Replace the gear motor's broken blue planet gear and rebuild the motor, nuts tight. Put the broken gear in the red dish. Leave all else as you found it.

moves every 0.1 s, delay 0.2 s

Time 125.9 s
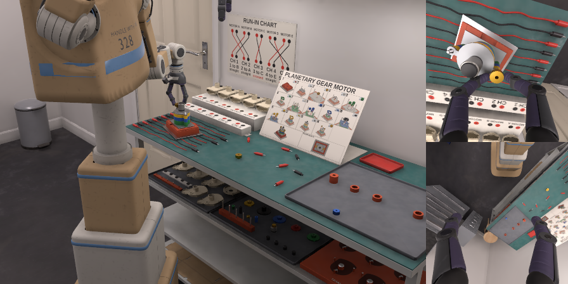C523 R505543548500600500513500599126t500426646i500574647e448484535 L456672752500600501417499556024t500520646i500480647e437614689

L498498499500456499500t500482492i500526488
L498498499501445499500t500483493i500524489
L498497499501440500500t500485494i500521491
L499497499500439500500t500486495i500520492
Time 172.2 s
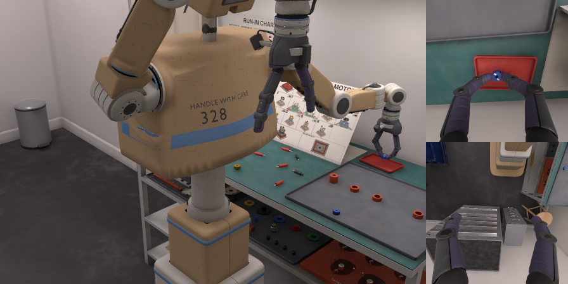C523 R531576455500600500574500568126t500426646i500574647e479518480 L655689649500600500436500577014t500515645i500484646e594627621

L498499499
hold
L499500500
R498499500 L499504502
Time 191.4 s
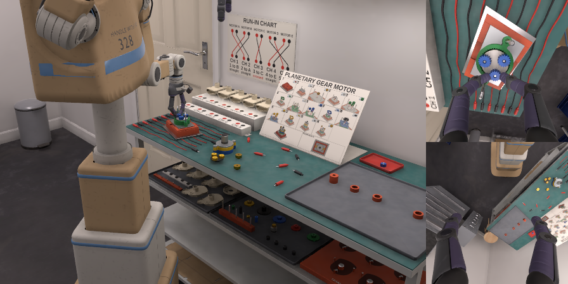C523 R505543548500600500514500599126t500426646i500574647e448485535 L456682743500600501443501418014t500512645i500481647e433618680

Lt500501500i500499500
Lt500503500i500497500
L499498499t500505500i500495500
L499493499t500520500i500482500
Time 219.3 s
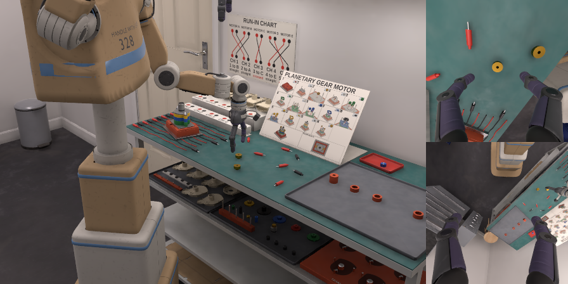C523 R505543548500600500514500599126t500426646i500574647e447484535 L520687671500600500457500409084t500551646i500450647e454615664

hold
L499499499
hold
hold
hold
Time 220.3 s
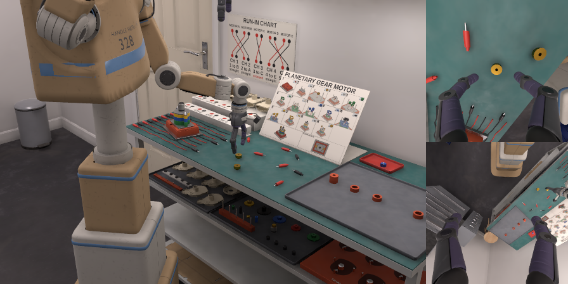C523 R505543548500600500514500599126t500426646i500574647e447484535 L520689671500600500457500410063t500538646i500459646e455615664

L499508499t500498500i500507500
L499508499t500491498i500514497
L499508499t500497500i500504500
L499508499t500489497i500515496
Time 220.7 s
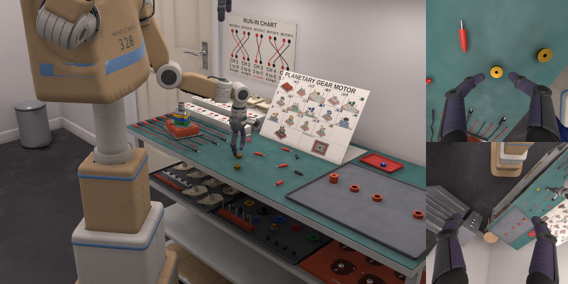C523 R505543548500600500514500599126t500426646i500574647e447484535 L520693671500600500457500410042t500530646i500471646e456614663

L499507499t500478492i500530488
L499505500t500503501i500497501
L498503500t500508503i500490504
L498504500t500508503i500488504
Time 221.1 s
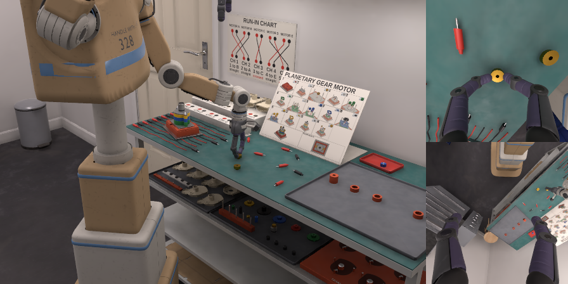C523 R505543548500600500514500599126t500426646i500574647e447484535 L520697671500600500457500410019t500519643i500484643e457613663

Li500494502
Lt500501500i500499500
Lt500499500
hold
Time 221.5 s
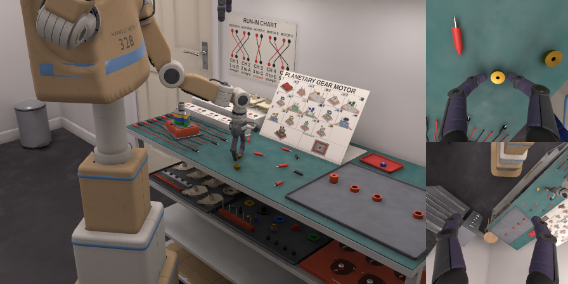C523 R505543548500600500514500599126t500426646i500574647e448484535 L520698671500600500457500410036t500527646i500474647e458613663

L499499499
hold
L499499500i500501500
Lt500494500i500505500
hold
L498500499i500505500
Lt500495499i500505500
Lt500492498i500509498
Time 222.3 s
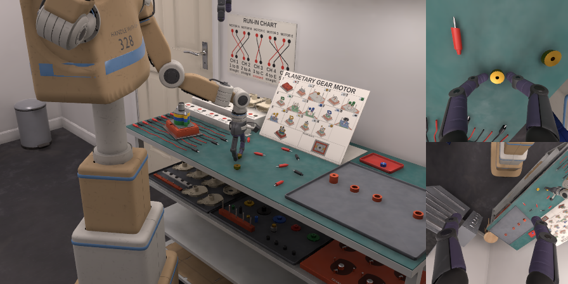C523 R505543548500600500514500599126t500426646i500574647e448484535 L520698671500600500457500410030t500524647i500477647e458613663

L499500500t500486495i500517493
Lt500483493i500524489
Li500523490
hold
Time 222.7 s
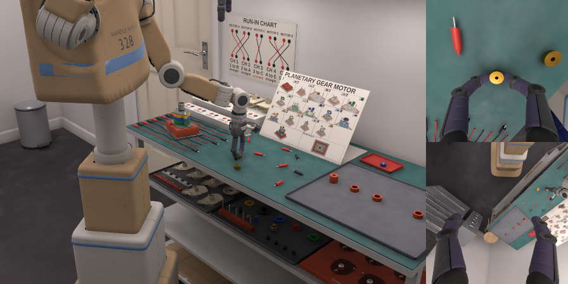C523 R505543548500600500514500599126t500426646i500574647e448484535 L520698670500600500457500410021t500519646i500481646e458613663

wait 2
L499494500
L499489500
L499484499t500490497i500516495
L498480499t500494498i500509497
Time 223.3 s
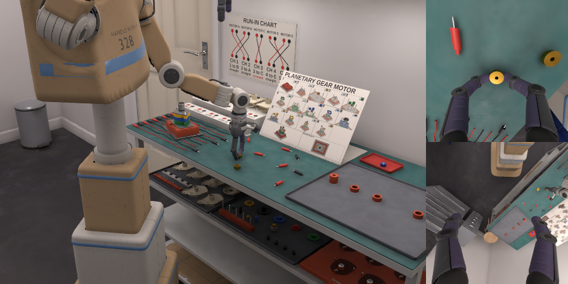C523 R505543548500600500514500599126t500426646i500574647e448484535 L520698670500600500457500410020t500518645i500482646e458613662

L498477499
L498476500t500492498i500511497
L496480503t500491497i500514495
L491484508500499500500t500489496i500516494
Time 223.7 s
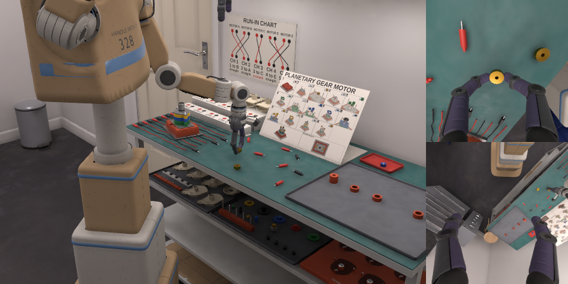C523 R505543548500600500514500599126t500426646i500574647e447484535 L520691670500600500457500409021t500519646i500481646e454615663

L484486516500498500500t500488495i500519493
L476486525500497500500t500489496i500516494
L468484533500496500500t500488495i500518493
L462482539500494500500t500486495i500520492
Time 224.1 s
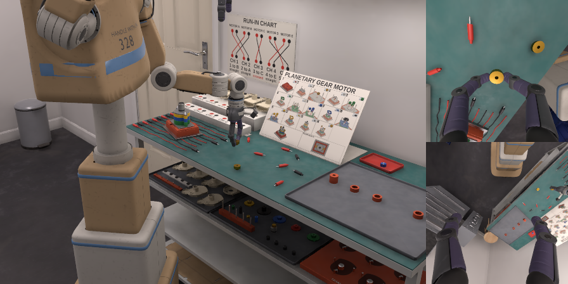C523 R505543548500600500514500599126t500426646i500574647e447484535 L516684674500600500459500409020t500518646i500481646e450616666

L460481542500493501500t500485494i500523491
L459481544500492501500
L459480544500491501500
L458480544500491501500i500522491
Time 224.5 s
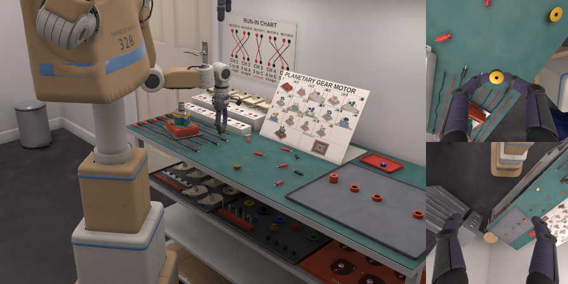C523 R504543548500600500514500599126t500426646i500574647e448484535 L502677690501600500466500406020t500518646i500481646e437619670

L458480543501491501500t500486495i500520492
L457480545501491500500t500487495
L459481544501492500500i500519492
L460483542500493501500t500488495i500518493
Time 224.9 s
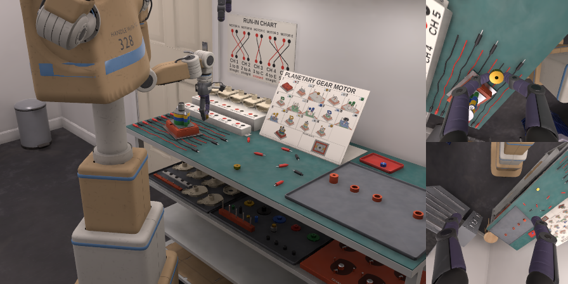C523 R505543548500600500514500599126t500426646i500574647e448485535 L485669709501600500478500402020t500518646i500482646e429619672

L465489536500494501500
L471496530500496501500
L483505517501497501500
L494510506
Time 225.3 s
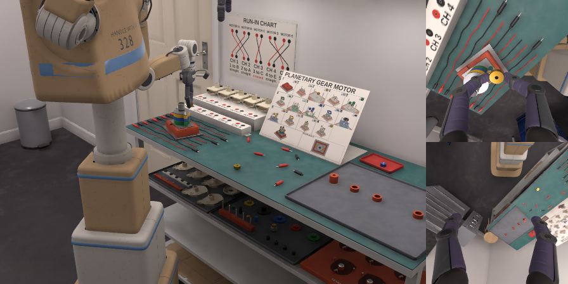C523 R505543548500600500514500599126t500426646i500574647e448485535 L469663726501600499488500401020t500518646i500482646e427618676

L498508500
L499503499t500491497i500513495
L499500499t500493497i500511496
Lt500495498i500508497
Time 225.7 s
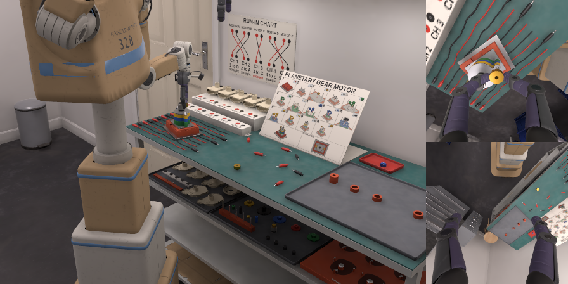C523 R505543548500600500514500599126t500426646i500574647e448485535 L465666731500600500491500400020t500518646i500482646e427618677

Li500509497
Lt500493498
Li500510497
hold
L499499499
L499506499
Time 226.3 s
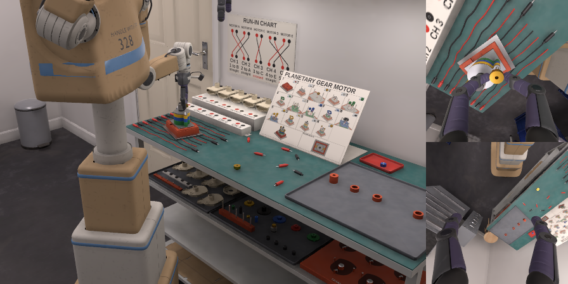C523 R505543548500600500514500599126t500426646i500574647e448485535 L465667731500600500491500400021t500519646i500481646e427618677

L499512499499500500500
L499512498
L499508498t500492497i500512496
L499505499t500493498i500510497
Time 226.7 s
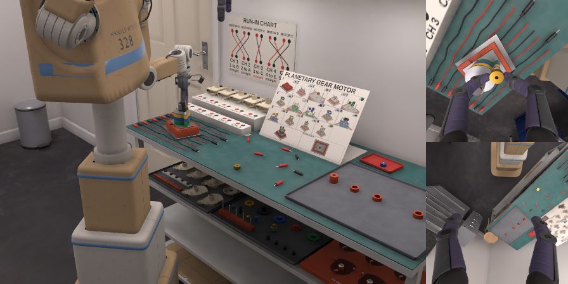C523 R505543548500600500514500599126t500426646i500574647e448485535 L465671731500600499491499400021t500519646i500481646e428618676

L499503499
hold
Lt500492497i500512496
Lt500491497i500514495
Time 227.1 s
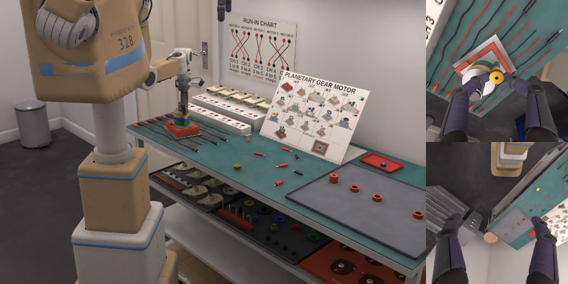C523 R504543548500600500514500599126t500426646i500574647e448485535 L465673731500600499491499400021t500518646i500481646e429619675

Lt500490496i500516494
L499499499500502500500t500489496i500517494
L499499499500515500500
L499498499500531500500i500516494
L499498499500546500500t500490496
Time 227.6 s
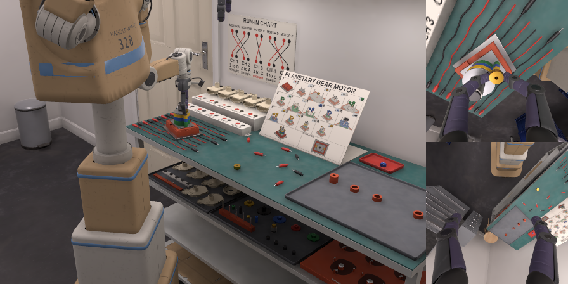C523 R505543548500600500514500599126t500426646i500574647e448485535 L465673731500600499488499401020t500518646i500481646e429619675

L499499498500556500500i500515495
L499499498500561499500t500491497i500514495
L499499498500561500500
L499499498500562500500i500515495
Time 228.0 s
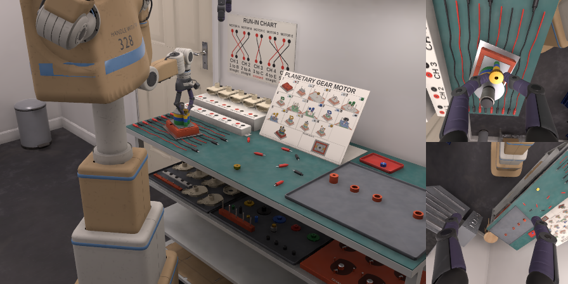C523 R505543548500600500514500599126t500426646i500574647e448485535 L465673731500600500427500431020t500518645i500481646e430619673

L499499498500563500500
L498499497499561500500
L498499497499557501500
L498499497500538501500
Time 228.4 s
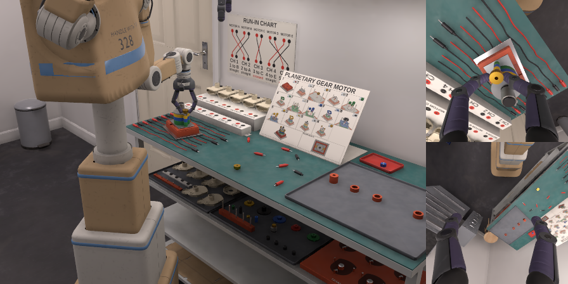C523 R505543548500600500514500599126t500426646i500574647e448485535 L465673731501600500401501514021t500518646i500481646e434619671

hold
hold
Lt500492497i500512496
Lt500494498i500509497
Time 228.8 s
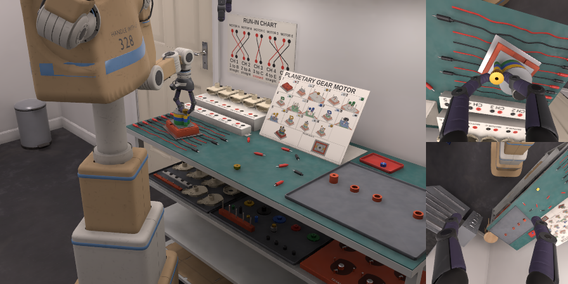C523 R505543548500600500514500599126t500426646i500574647e448484535 L465673731500600500417500555020t500518646i500481646e436619670

L498499498t500498499i500503499
L499498499499496500500t500501500i500499500
L499498499499484500500t500503500i500497500
L499499499500469500500t500503500i500496500
L499499499500455500500i500497500
L499498500500445500500t500502500i500499500
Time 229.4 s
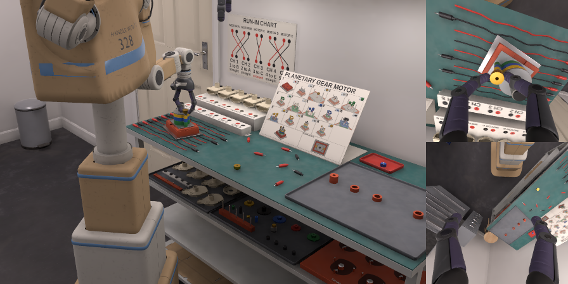C523 R505543548500600500514500599126t500426646i500574647e448484535 L466673731500600499412500547025t500521646i500479646e436619671

L499498500500438500500
L499498499501439500500
L499498499501438500500
L499498499500439500500i500499500
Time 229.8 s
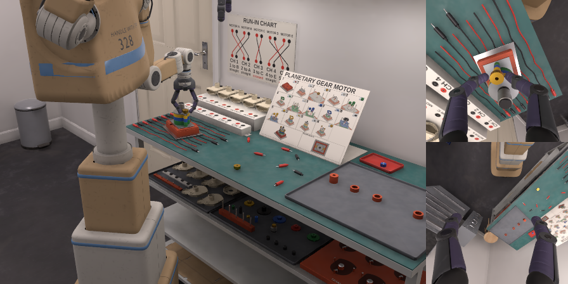C523 R505543548500600500514500599126t500426646i500574647e448485535 L466673731500600499403500475030t500523646i500477646e433619672

L499498499500439499500
L499498499500444499500
L499498499500462500500
hold
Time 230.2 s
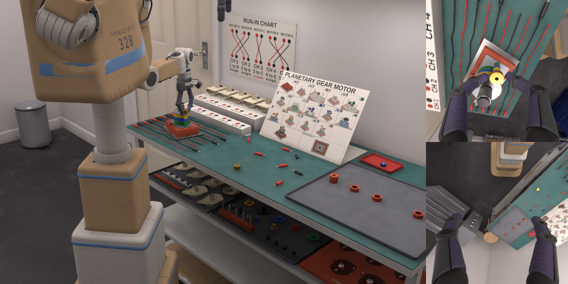C523 R505543548500600500514500599126t500426646i500574647e448485535 L465673730500600499459499409031t500524646i500476646e430619674

hold
hold
L498498499t500495500i500505500
L498498500501501500500
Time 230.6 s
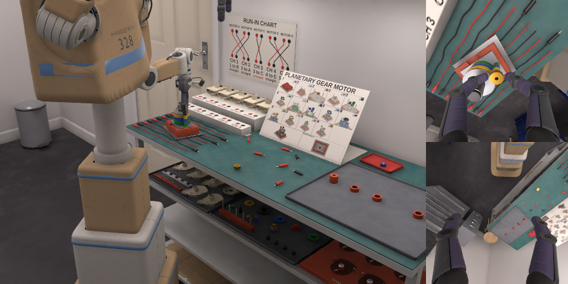C523 R505543548500600500514500599126t500426646i500574647e448485535 L465673730500600499491499400031t500524646i500476646e429619675

L498499500501502500500i500505500
L499499499501504500500t500495498i500507498
L499499499500515500500t500486494i500519492
L499498500500529500500t500481491i500527487
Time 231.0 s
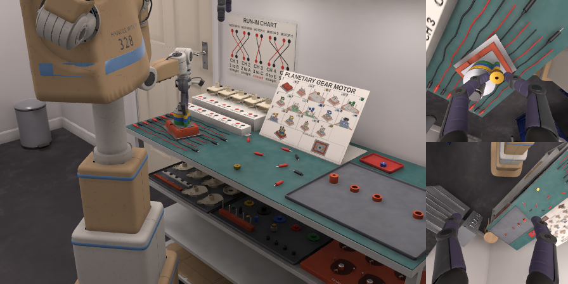C523 R505543548500600500514500599126t500426646i500574647e448485535 L465673731500600500490500401023t500520646i500480647e429619675

L499498500500544500500t500483493i500525489
L499498499500556500500
L499498499500560500500
L500498499500563500500
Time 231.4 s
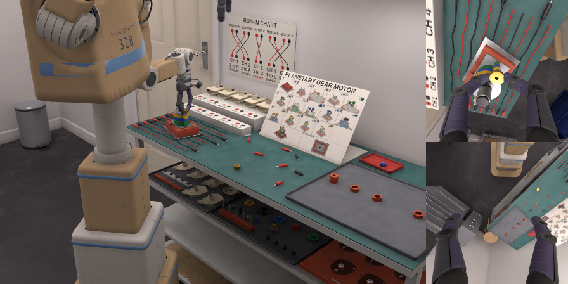C523 R505543548500600500514500599126t500426646i500574647e448485535 L465673731500600500444500417020t500518645i500482646e430619673

L500498499500563500500
L499498499500561500500i500523490
L499498499500561501500
L500498499500557501500t500484494
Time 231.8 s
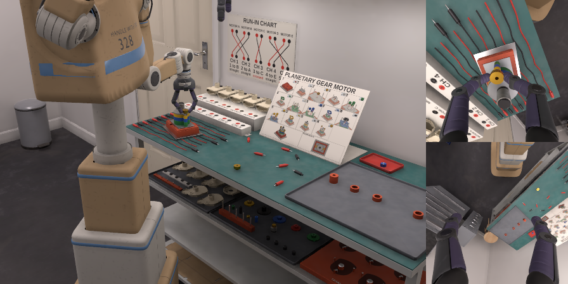C523 R504543548500600500514500599126t500426646i500574647e448485535 L465673731500600500400500492020t500518645i500482646e433619671

L499498499500536500500
L499497499500515500500
hold
L499498499t500485494i500521491
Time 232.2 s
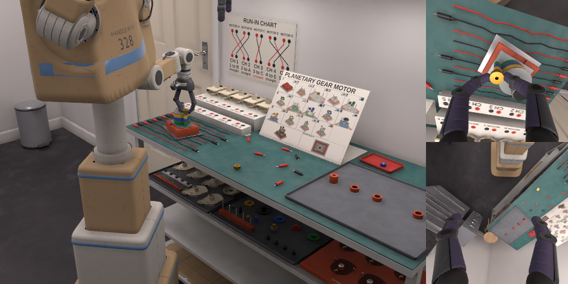C523 R505543548500600500514500599126t500426646i500574647e448485535 L466673731500600500416500555020t500518645i500482646e436619671

Li500520492
Lt500486494
hold
L499497498t500486495
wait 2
Lt500486495i500518493
Lt500487495i500517493
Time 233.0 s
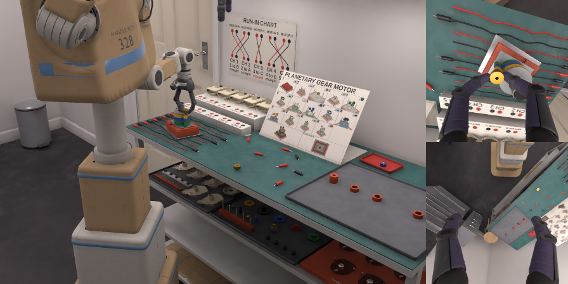C523 R505543548500600500514500599126t500426646i500574647e448485535 L466673731500600500417500555020t500519646i500482646e436619671

Lt500493498i500509497
L499498499500499499500t500500499i500501500
L499498499500491499500t500502500i500498500
L499498499500478500500t500503500i500497500
L498498499500462500500
L498498499500449499500
L498499499500441499500t500501500i500499500
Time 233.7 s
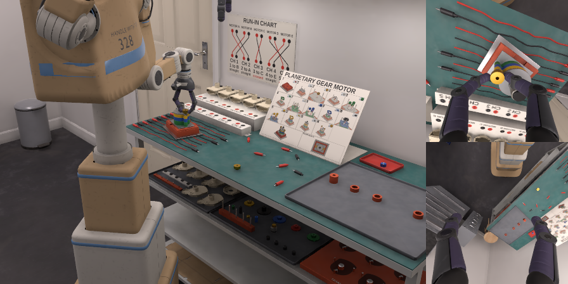C523 R505543548500600500514500599126t500426646i500574647e448484535 L466673731500600500412500547024t500521646i500480646e435619671

L499499499500438500500t500501500i500499500
L499498499500439500500t500501500i500498500
L498498499500438499500
L498498499500438499500
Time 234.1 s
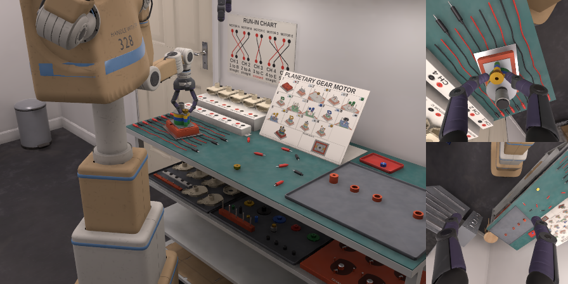C523 R505543548500600500514500599126t500426646i500574647e448485535 L466673730500600500406500465028t500523646i500478646e432619671

L499498499500438499500
L499498499500451500500
L499499499500476500500
hold
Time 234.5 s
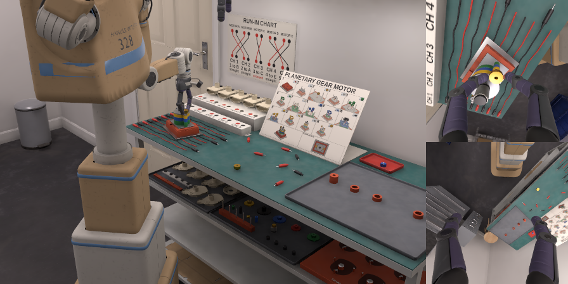C523 R505543548500600500514500599126t500426646i500574647e448485535 L465673730500600500470500405030t500524646i500477646e430619674

hold
hold
Lt500495500i500504500
L498498500500501500500
Li500504500
